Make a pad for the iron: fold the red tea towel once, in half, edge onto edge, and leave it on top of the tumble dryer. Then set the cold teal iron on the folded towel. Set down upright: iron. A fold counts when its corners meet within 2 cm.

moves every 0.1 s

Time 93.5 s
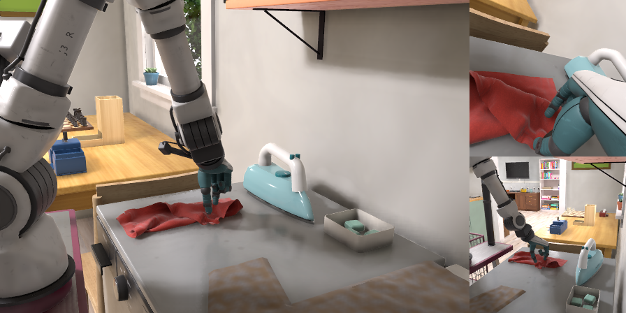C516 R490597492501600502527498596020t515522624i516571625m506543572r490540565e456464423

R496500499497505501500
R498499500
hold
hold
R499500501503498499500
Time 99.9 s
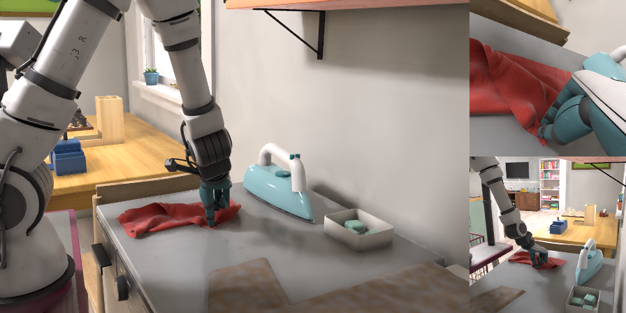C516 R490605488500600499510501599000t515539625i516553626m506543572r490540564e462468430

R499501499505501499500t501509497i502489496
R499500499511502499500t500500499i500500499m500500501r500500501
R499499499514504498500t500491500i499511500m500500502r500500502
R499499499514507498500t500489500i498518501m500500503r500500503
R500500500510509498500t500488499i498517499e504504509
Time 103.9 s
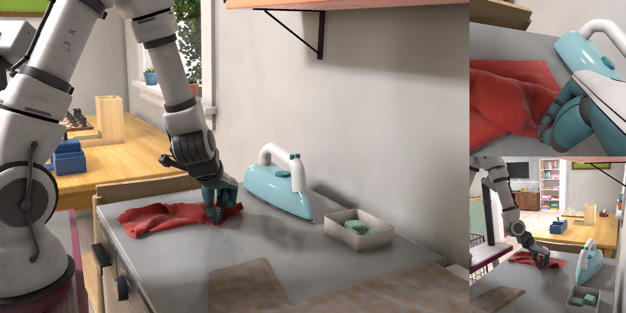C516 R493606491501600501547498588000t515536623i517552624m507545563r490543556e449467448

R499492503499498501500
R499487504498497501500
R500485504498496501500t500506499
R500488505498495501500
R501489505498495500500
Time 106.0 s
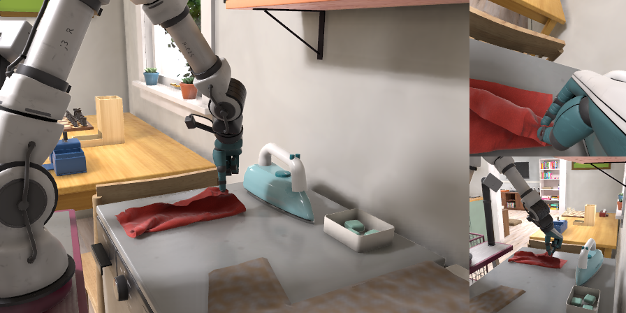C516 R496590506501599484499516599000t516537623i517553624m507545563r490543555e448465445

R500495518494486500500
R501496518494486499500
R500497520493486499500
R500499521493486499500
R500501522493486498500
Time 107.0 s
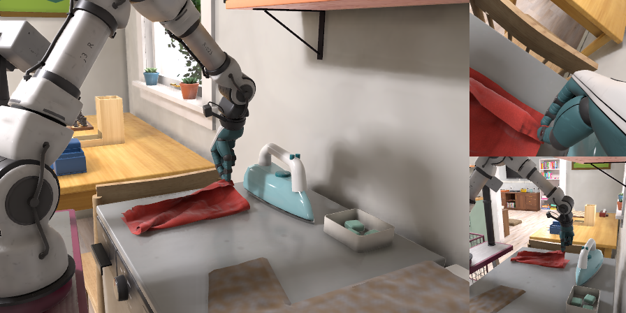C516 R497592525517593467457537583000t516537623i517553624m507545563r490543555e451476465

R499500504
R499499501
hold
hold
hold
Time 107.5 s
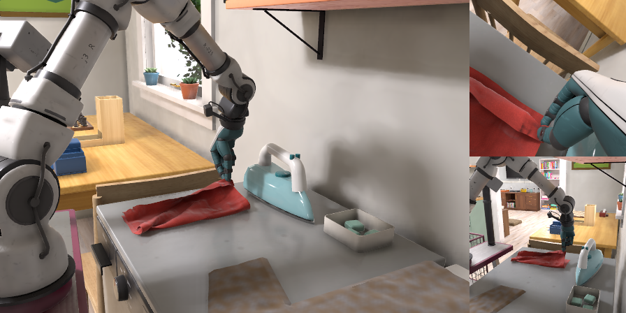C516 R497592526518593467456538582000t516537623i517553624m507545563r490543555e451477467

hold
R499498499
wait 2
R500499499
hold
R500501499499500499500
R502505498497500498500
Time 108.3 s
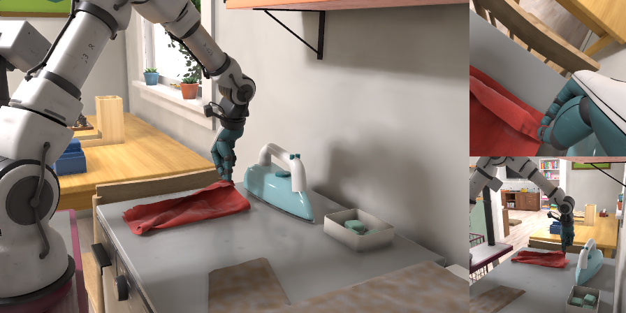C516 R498592525519592466457539581000t516537623i517553624m507545563r490543555e451477467

R503509496495500497500
R504511496494500497500
R504512496494500497500
R504514496494500497500
R504516497494500496500
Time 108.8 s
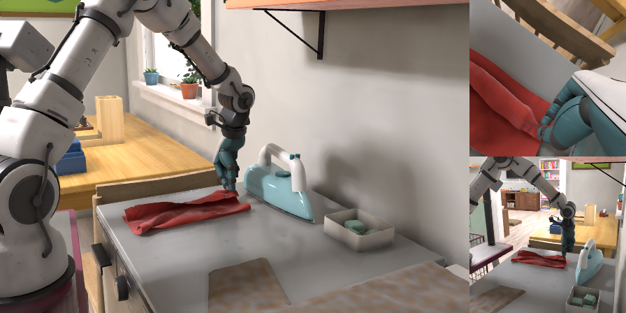C516 R500599523523587456459549577000t516537623i517553624m507545563r490543555e451480473

R504516498495500497500
R502511499497500498500
hold
hold
hold
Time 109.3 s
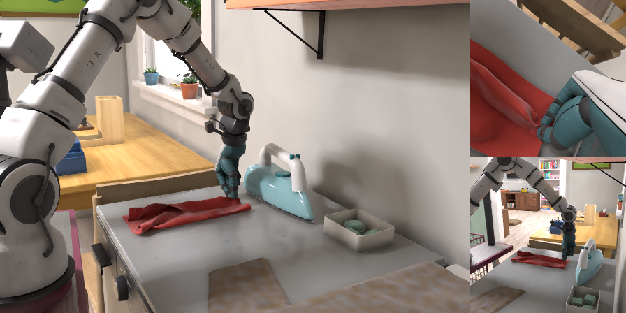C516 R501603523525585453460553575000t516537623i517553624m507545563r490543555e451483477

R497495503
R494492506
R492491509
R491492510
R491495511
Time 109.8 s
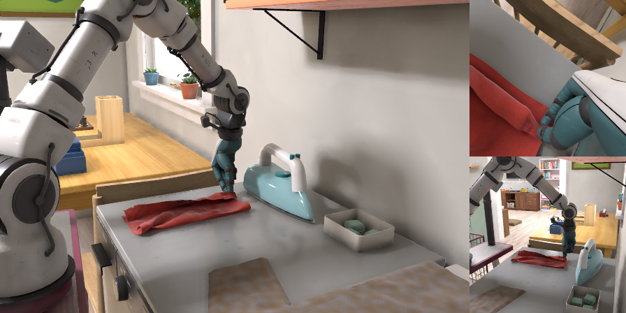C516 R498600527525585453460553575000t516537623i517553624m507545563r490543555e449483477

R492497510t500506498
R495498504t500501499i500500499m500500502r500499503
R498496498t500492500i499511501m500497504r500499505
R501495495t499485501i498519501m500499509r500497507
R501496496t499485502i498518502r500498508
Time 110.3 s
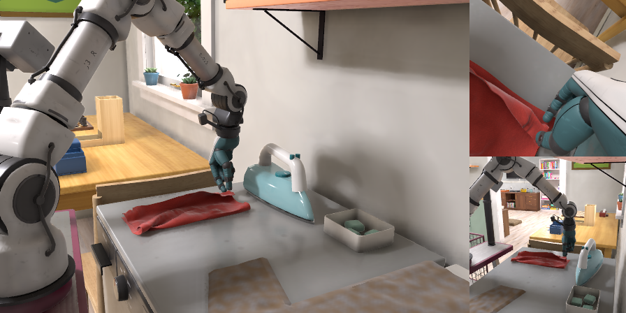C516 R497599528525585453460553575012t515527624i516566625m507543570r490541562e448482477

R501497497m500501506
R500497497
R500497497t500499500
R500496497
R501496497
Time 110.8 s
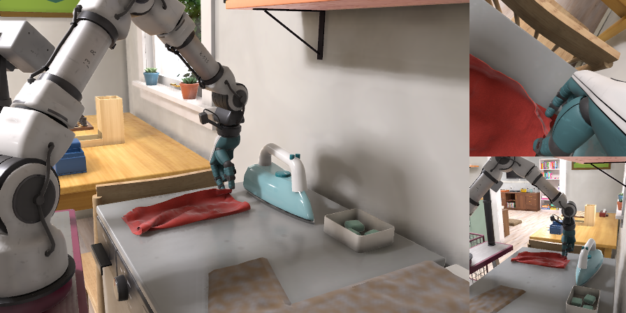C516 R498598526525585453460553575022t515521625i515573626m507543574r490540566e448482476

R501497497
R501497497
hold
R500497498
hold
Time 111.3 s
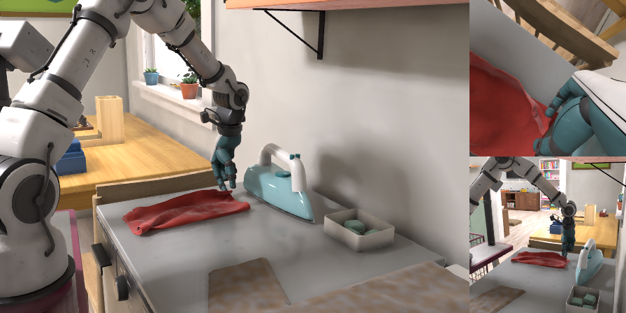C516 R498598525525585453460553575022t515521625i515573626m507543574r490540566e448481475

hold
hold
R499500498506501503500
R500500495513502507500
R501500493516503508500
R500501494517504508500
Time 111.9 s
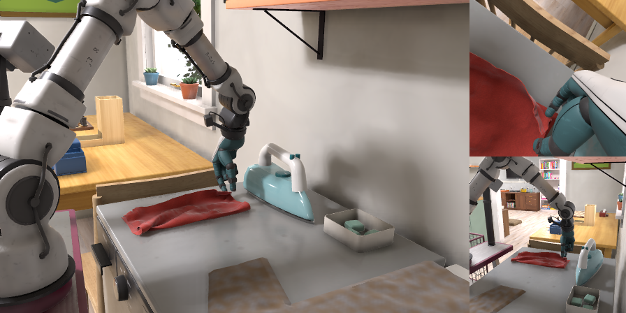C516 R498598524519591463459542581022t515521625i515573626m507543574r490540566e454479468

R499501495518505508500e524495472
R500502494518505508500
R499502495518505508500
R499502495518505508500t500506500i500493500
R499502496518504507500
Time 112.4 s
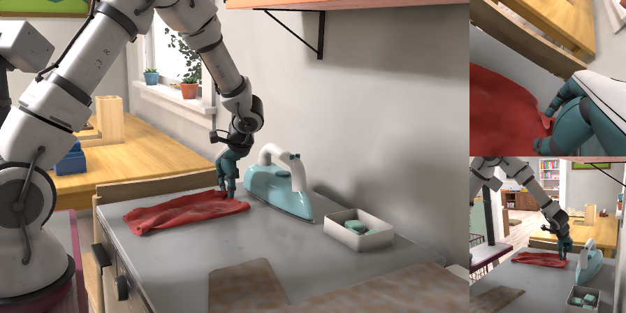C516 R498600523502600494463506593020t515522625i515572626m507543574r490540566e467478453

R499502498518503506500t500506500i500493500
R498501500516503506500t500506500i500493500
R498499500514502506500t500505500i501493500
R498498501513502505500t500505500i501493500e518509485
R498499501512502504500t500505500i501493500e516509487
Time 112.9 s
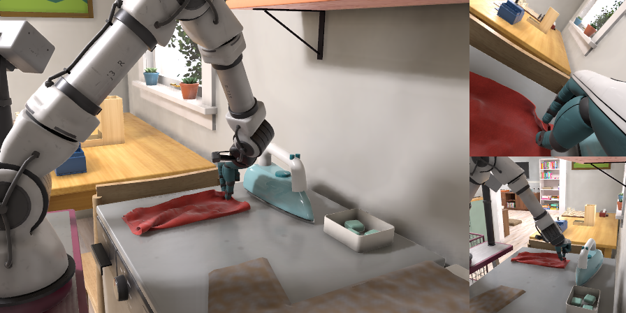C516 R497601524493597522469477592005t515531625i516560626m507543574r490540566e479482440

R498499502511502503500t500506500i501493500e516510488
R499499501509501503500t500506499i501493499
R498498502508500503500t500506499i501492498
R498498502507500502500t500505500i501494498
R498498503505500501500
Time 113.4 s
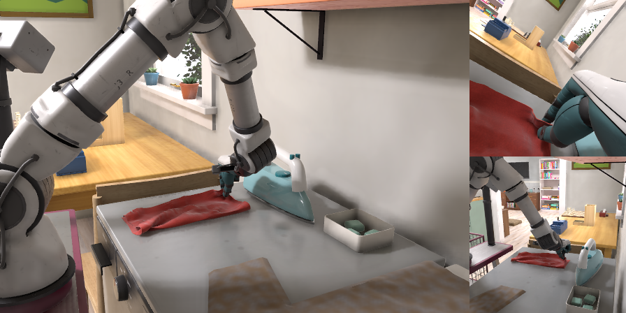C516 R496600525489593536472462588000t515538624i517552626m507543574r490540566e486486435

R498498503t500506500
R498498503t500508499
R499498502t500507499i500499500
R499498501t501509497i501493498r500500499
Rt502515494i502486495m500500497r500500497
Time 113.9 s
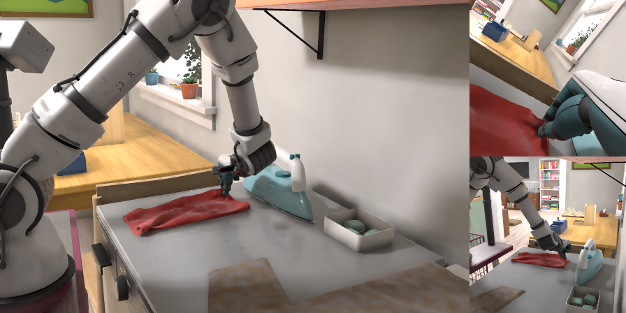C516 R496600526488591539472459587000t514540626i517554626m507543574r490540566e486487435

Rt502518493i503482493
Rm500500497r500500497
Rm500500497r500500497
Rm500500497
Rm500500497r500500497
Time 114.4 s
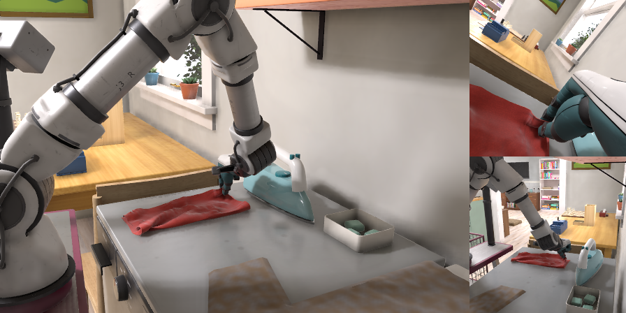C516 R496600526488591539472459587000t515541625i519552626m507544569r490540561e486487435

Rm500500497r500501497
R499498502497499499500t502515494i500485494m500500497
R499498504492498497500t501514495i499486495m500500497r500501498
R498497506487498496500t501513495i499487495m500500497r500501498
R499497506484498495500t502513496m500501498
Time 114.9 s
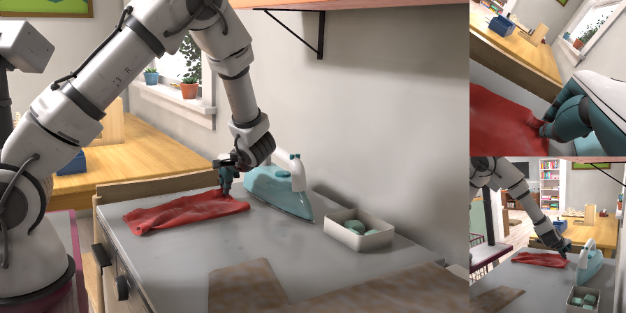C516 R496600527490594532469466589000t513541625i517552626m507544565r490541558e482484439

R499497507482497494500i502488496r500501499
R499498508482497493500t503512496m500501499r500501499
R499498508482497492500
R500499507482497492500i502489496
R500500506483496493500
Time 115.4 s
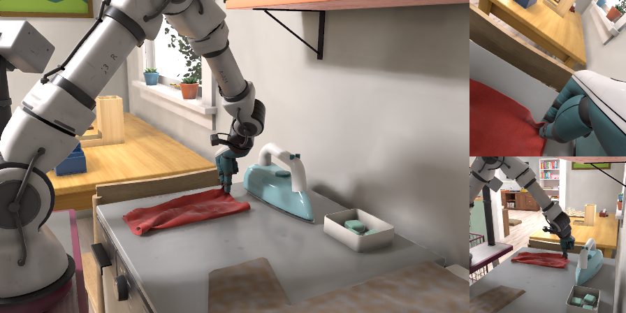C516 R497600530501600498462502593000t513540625i517552626m507545563r490543556e469480454

R500501505483496493500
R499502505482496492500t503514496i502489496
R499503505482496491500
R500504504483496491500
R501506502485496492500
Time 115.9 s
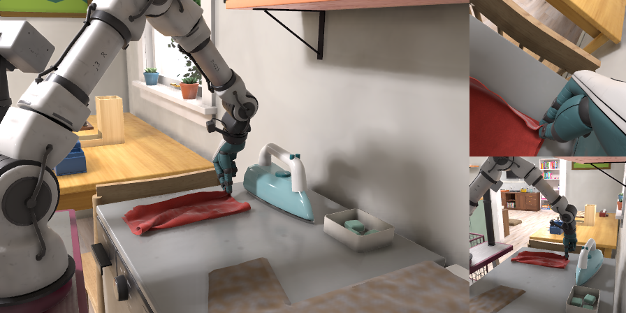C516 R498602531516594469458535584000t513540625i518551625m507545563r490543556e457482471

R501506500487496493500
R501506499490497494500
R501504500494498496500
R500504499
R500502499
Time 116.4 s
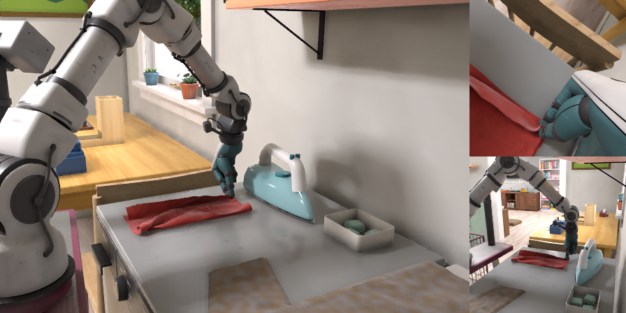C516 R499605531525586456458550576000t513540625i518551625m507545563r490543556e452486479

hold
hold
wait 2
R500497496497500499500t502511497i500493497m500500501r500500501
R501495493495500497500t502495500i498508501m500499505r500499504
R501494493t502478500i497529502m500498508r500497507
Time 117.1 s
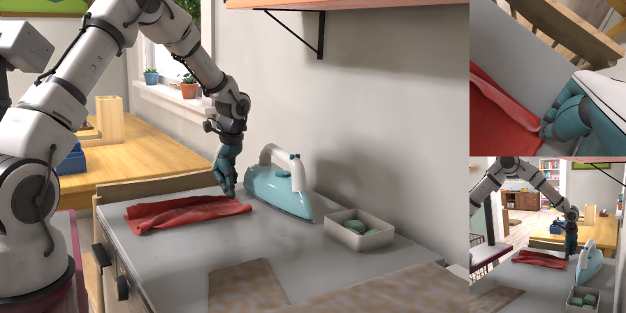C516 R499604529526585453459553574000t512538625i517551625m507544564r490543557e451486480

R502494494t503473499i498530501m500500506r500499506
R502496494t501477499i499529499m499500506r500499506
R501499495i499526496m499500505r500500504
R501501495502500502500t500496499i499521495m500499503
R501502495505500503500i499520497m500500502
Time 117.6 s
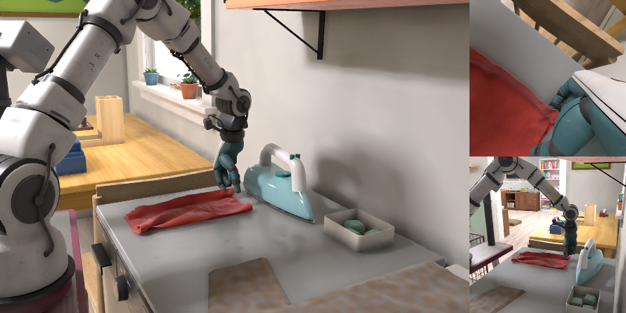C516 R501602527527584453459554574032t515512625i516574625m506543574r490540565e451484478

R502503495507500504500i499518498
R501502495508500504500i499517500e512497488
R501503495508500505500
R501503495508500505500i499515501
R502503494509500505500
